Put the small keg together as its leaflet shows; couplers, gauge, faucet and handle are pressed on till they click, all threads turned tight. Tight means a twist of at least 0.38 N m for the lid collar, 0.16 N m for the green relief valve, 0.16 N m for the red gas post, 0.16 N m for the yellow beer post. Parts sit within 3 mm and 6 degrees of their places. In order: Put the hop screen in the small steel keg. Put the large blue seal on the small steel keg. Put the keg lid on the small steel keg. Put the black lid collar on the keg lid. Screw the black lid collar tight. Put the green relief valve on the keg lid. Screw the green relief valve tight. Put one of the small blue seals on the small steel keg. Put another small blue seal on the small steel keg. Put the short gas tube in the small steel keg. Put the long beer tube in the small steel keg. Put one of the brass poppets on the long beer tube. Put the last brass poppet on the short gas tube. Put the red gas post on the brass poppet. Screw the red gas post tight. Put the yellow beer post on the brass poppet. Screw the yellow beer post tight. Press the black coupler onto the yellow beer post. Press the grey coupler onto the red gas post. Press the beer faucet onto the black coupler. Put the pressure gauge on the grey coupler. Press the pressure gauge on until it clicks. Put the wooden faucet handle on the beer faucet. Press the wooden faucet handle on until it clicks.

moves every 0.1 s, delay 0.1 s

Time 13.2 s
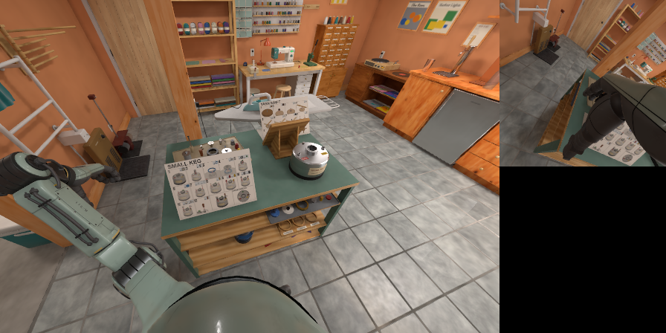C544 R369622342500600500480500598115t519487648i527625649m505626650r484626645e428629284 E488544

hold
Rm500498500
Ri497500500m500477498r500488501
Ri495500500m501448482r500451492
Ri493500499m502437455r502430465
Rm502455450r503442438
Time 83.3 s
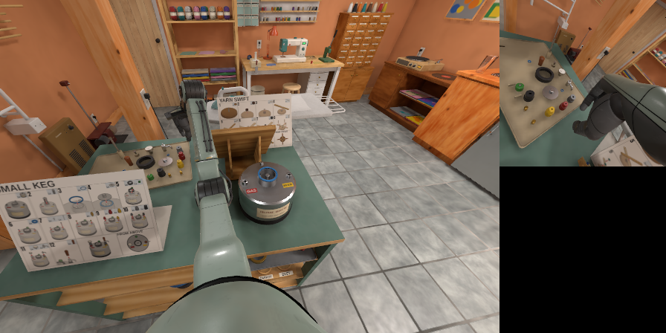C544 R428610415498600503432496573015t520532648i521580650m508552590r487548580e472608332 E488544

hold
R486507505500499500500
R471514510
R460520511500498500500
R454523510500497500500
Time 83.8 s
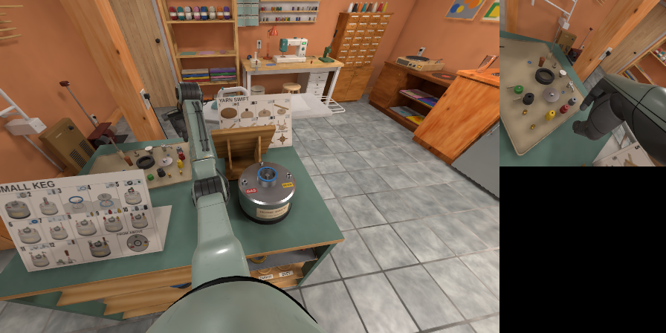C544 R421613418498600502431497572015t520532648i521580650m508552590r487548580e469607332 E488544

R452525508501497500500
R453527505
R455530504501498501500
R460534504501497501500
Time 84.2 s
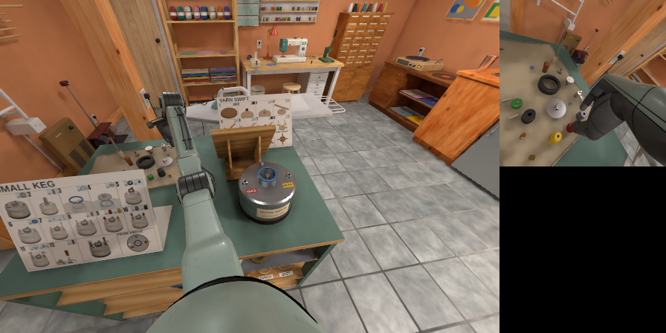C544 R401624421498600502428498570015t520532648i521580650m508552590r487548580e459601330 E488544

R471534504
R481533502502499501500
R491526501502499501500
R496520500
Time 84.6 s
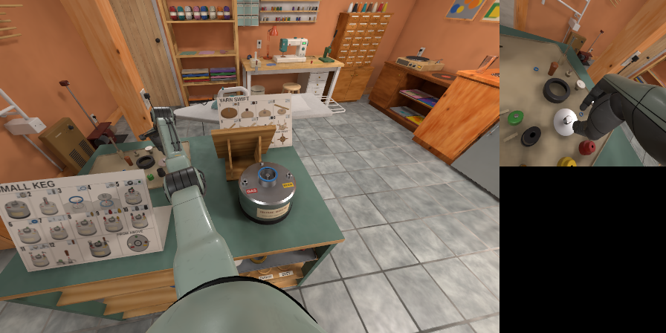C544 R388638423498600502426497567015t520532648i521580650m508552590r487548580e454596329 E488544

R499510501
R500504500
hold
hold
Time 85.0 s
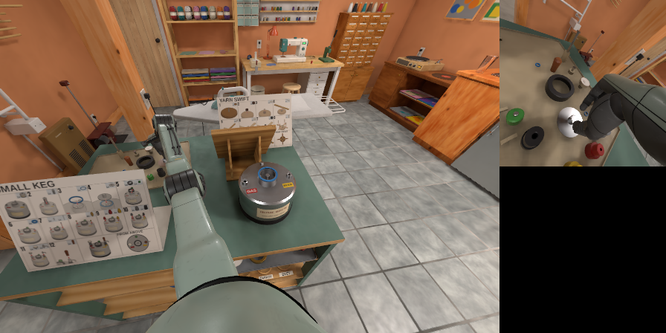C544 R387644423497600503426496567015t520532648i521580650m508552590r487548580e454598329 E488544

hold
hold
hold
R500505500
R499510499
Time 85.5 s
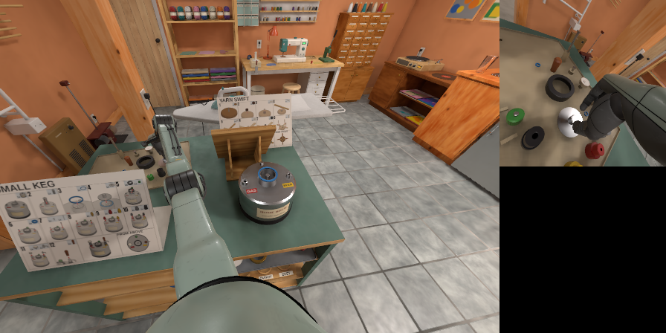C544 R387644423497600503426496567015t520532648i521580650m508552590r487548580e454598329 E488544

R499512499
R500512500
R500510500
R500507500
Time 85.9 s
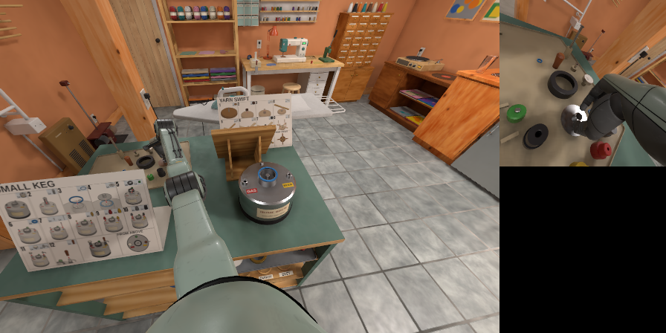C544 R387649423497600503426496567015t520532648i521580650m508552590r487548580e454599328 E488544

R500503500500499500500
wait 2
R500500500
Rt500501500i500499500
Rt500504500i500495500
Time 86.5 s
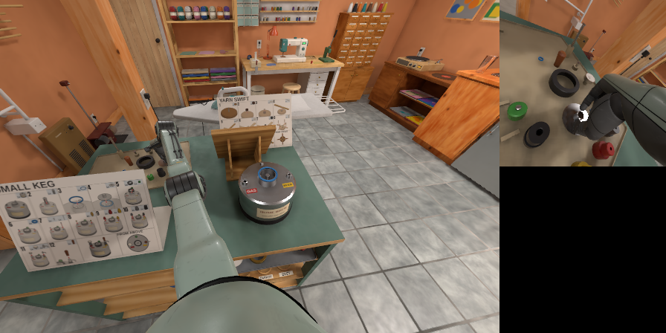C544 R387651423497600503425496566015t520532648i521580650m508552590r487548580e454599328 E488544

hold
Rt500504500i501495500
Rt500504500i501495500
Rt500499500i501495500
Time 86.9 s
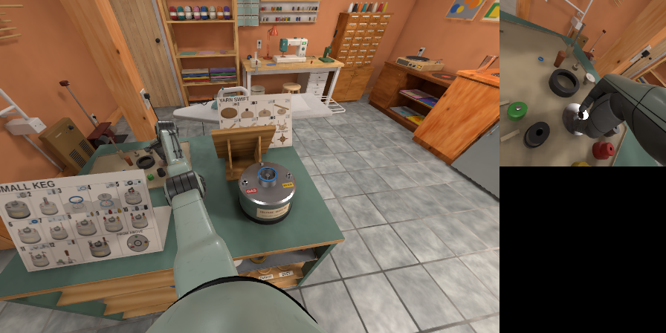C544 R387651423497600503425496566008t520536649i521574650m508552590r487548580e454599328 E488544

Ri500495500
Rt500504499i500497499m500500499
Rt501508498i501494497m500500497r500500497
Rt500510498i501493497m500499496r500500496
Rm500500496
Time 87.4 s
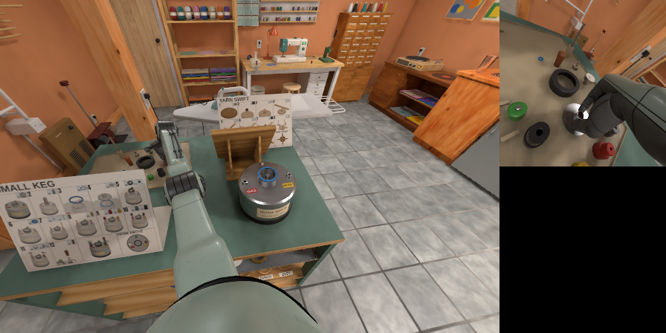C544 R387651423497600503425496566006t520537648i521572650m508552588r487548578e454599328 E488544

Ri501492498m500500496r500500497
Rt501508498m500500496r500500497
Rm500500496r500500497
Rm500500496r500501497
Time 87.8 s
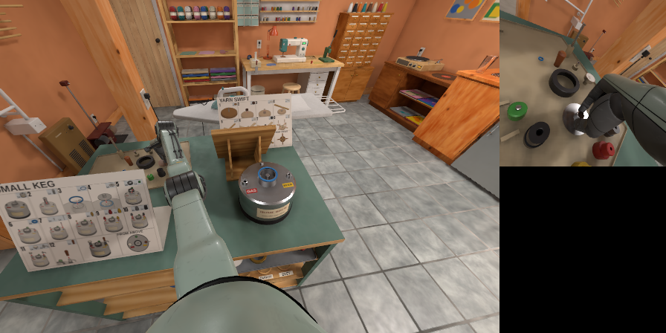C544 R387651423497600503425496566005t519537648i521572650m508552583r487549574e454599328 E488544

R500497500m500500496r500501497
R502484500500499500500
R504467499500497500500m500501497r500501497
R507454498500496500500
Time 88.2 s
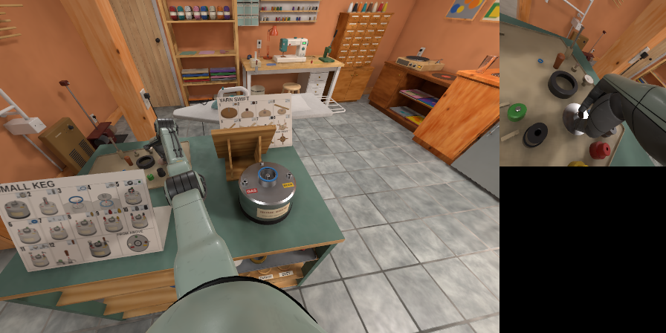C544 R387646422497600503424496565006t520537648i521572650m508552578r487550570e454599328 E488544

R509448498500495500500
R511447499499494500500m500501499r500502498
R511446498499494500500
R510446497499494500500
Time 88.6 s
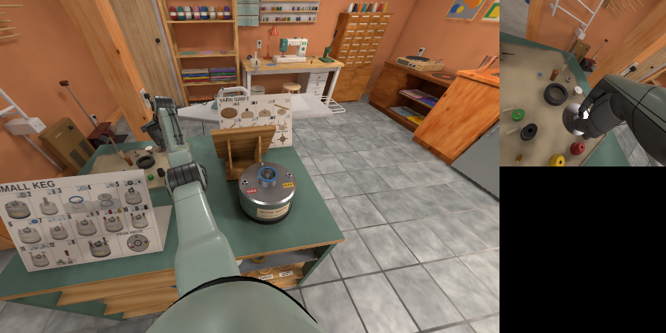C544 R391624422497600503419496559006t520537648i521572650m508554576r487552568e456593331 E488544

R507446496500494500500
R504446494500496500500
R499446491499498500500
R493447489
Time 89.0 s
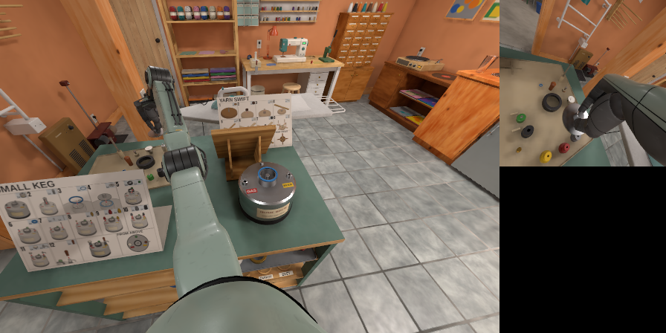C544 R393600419496600502415496553007t520537648i521572650m508554576r487552567e457581334 E488544

R488449487500499499500
R482453484
R478456482
R479463484
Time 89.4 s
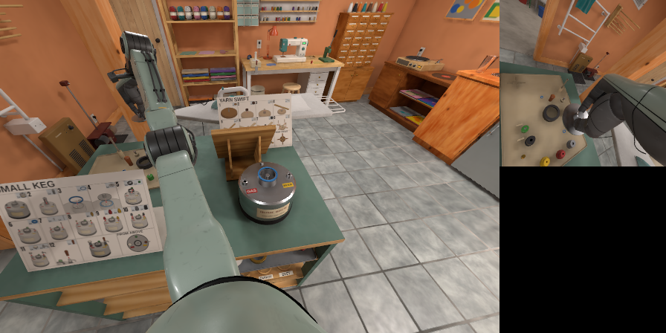C544 R387578413497600502415496552006t520538648i521572650m508554576r487552567e452565334 E488544

R482471486
R486480489
R489488492
R494495496
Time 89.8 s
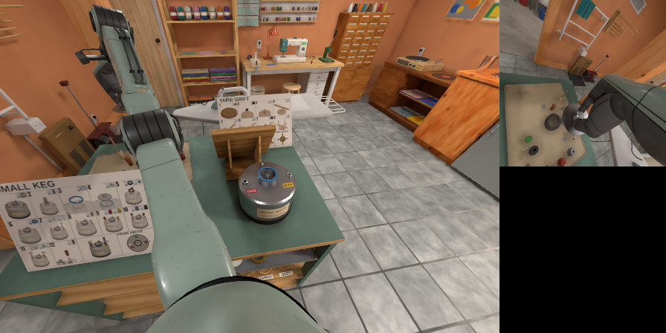C544 R380567407497600502415497552006t520538648i521572650m508554576r487552567e448553330 E488544

hold
hold
hold
B500500498
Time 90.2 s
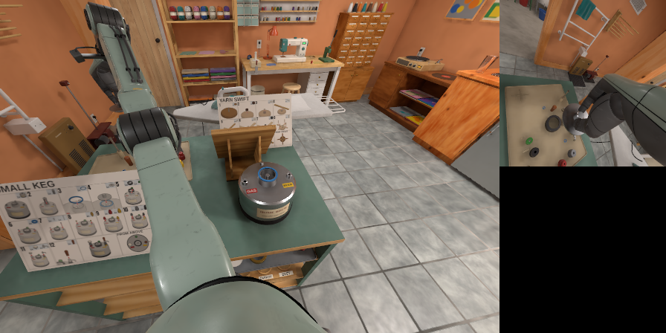C544 R379566407497600502415496552006t520538648i521572650m508554576r487552567e447551329 E488544

B500500490
B500500479
R502499501 B500500469
R503499502 B500500460
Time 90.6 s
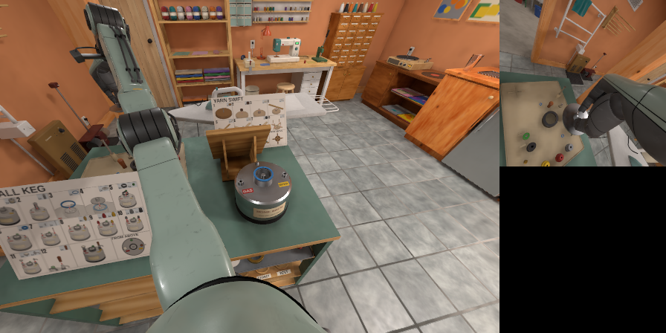C544 R379566407497600502415497552007t520538648i521572650m508554576r487552567e446552329 E489544

B500500453
R502499500 B500500447
B500500442
B500500439
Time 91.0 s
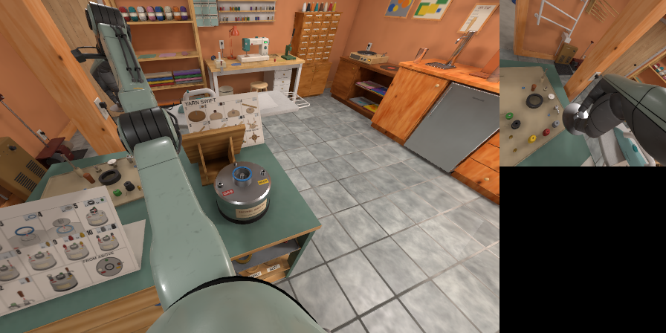C544 R379566407497600502415496552006t520538648i521572650m508554576r487552567e445551328 E488544

R501499500 B500500439
B500500440
B500500443
B500500447
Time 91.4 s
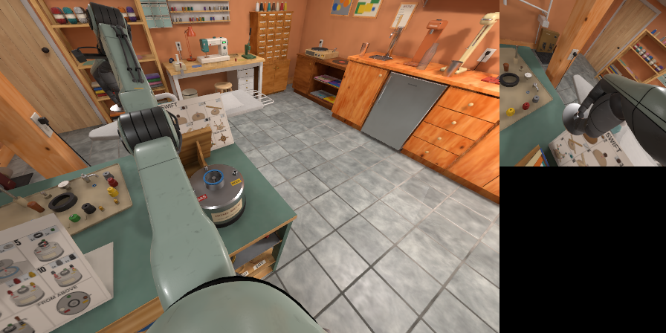C544 R379566407497600502415496552006t520538648i521572650m508554576r487552567e445551328 E488544

B500500453
B500500461
R499499499 B500500471
R498499498 B500500481
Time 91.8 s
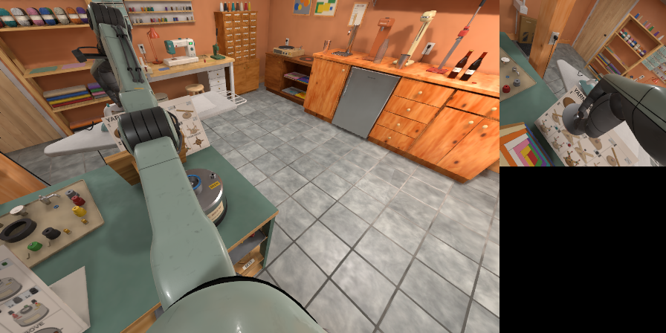C544 R379566407497600502415496552006t520537648i521572650m508554576r487552567e446551329 E488544

B500500491
R498500498 B497500495
B490500490
B482500479
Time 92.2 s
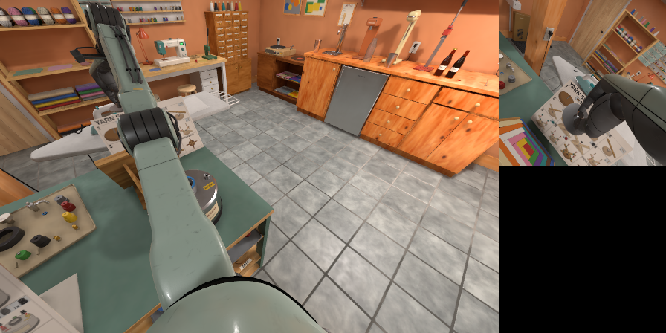C544 R378567407497600502415497552006t520538648i521572650m508554576r487552567e447552329 E488544

R503496499 B473501469
R504496499 B466501460
B460502454
R500499499 B454502448
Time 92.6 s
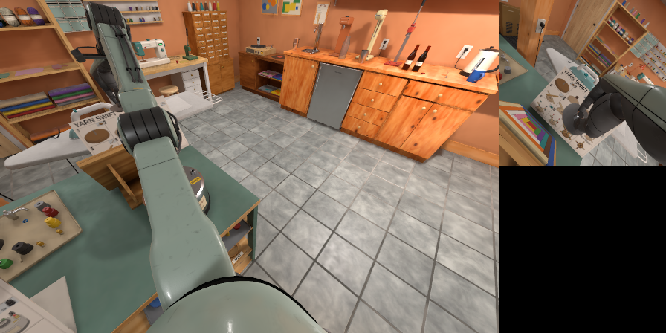C544 R379566407497600502415496552006t520538648i521572650m508554576r487552567e445551330 E488544

R501499500 B450502444
B447503440
B445503437
B445503438
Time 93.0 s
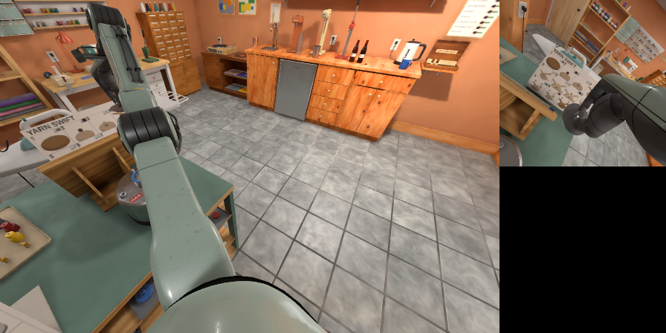C544 R379566407497600502415496552006t520538648i521572650m508554576r487552567e444551331 E488544

B446503440
R499499500500501500500 B448503442
B452503447
B458502453
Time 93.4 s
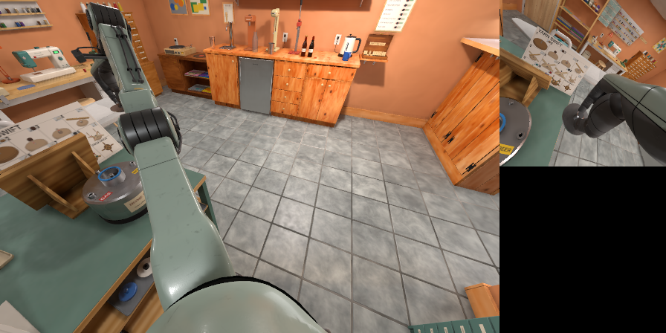C544 R379566407497600502415496553006t520538648i521572650m508554576r487552567e444551331 E488544

R499500500 B464502460
B470501467
B478501476
R498500500 B487501485
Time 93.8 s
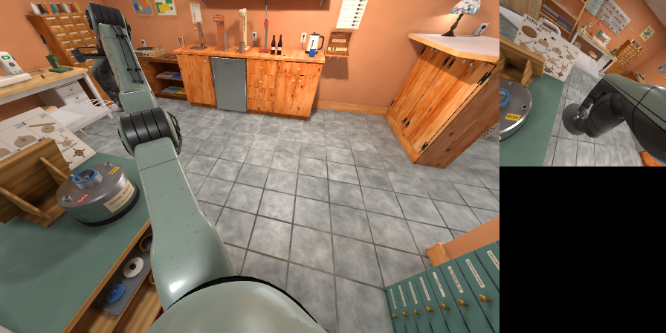C544 R379566407497600502415496553006t520537648i521572650m508554576r487552567e446552331 E488544

R498501500500499500500
hold
hold
R500499500
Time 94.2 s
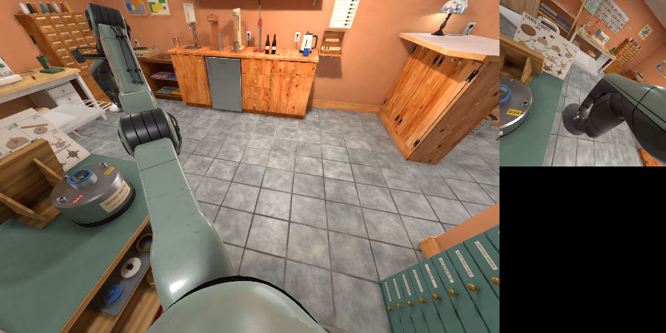C544 R379567407497600502415496552006t520538648i521572650m508554576r487552567e447552329 E488544

hold
hold
hold
hold
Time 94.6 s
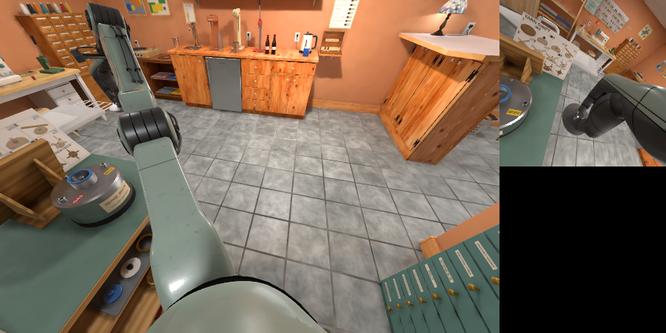C544 R378566407497600502415496552006t520537648i521572650m508554576r487552567e447552329 E488544

hold
hold
B500500500 E502500
E515498
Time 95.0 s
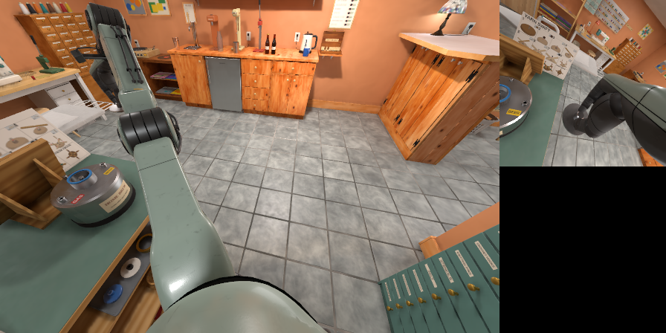C544 R379566407497600502415496552006t520537648i521572650m508554576r487552567e447552329 E489544

E541495
E574491
E605488
E628485
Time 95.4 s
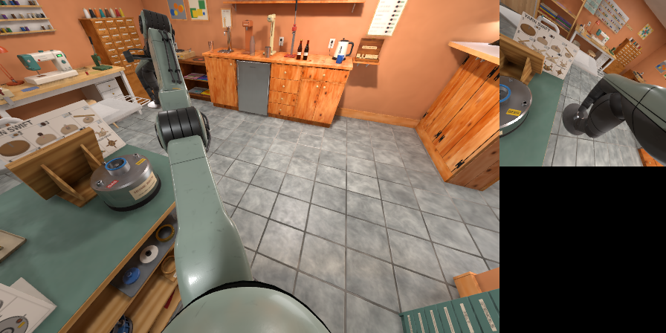C542 R418567428497600503427496569006t520537648i521572650m508554576r487552567e469552338 E500543

Rt500509498i501493498 E641484
E644483
E635484
E614487
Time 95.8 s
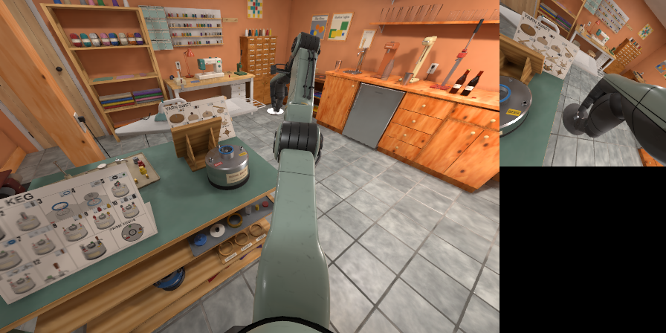C538 R547568439499600504480496598006t519538648i521572650m508554576r487552567e537554336 E536539

E585490
E550494
hold
hold
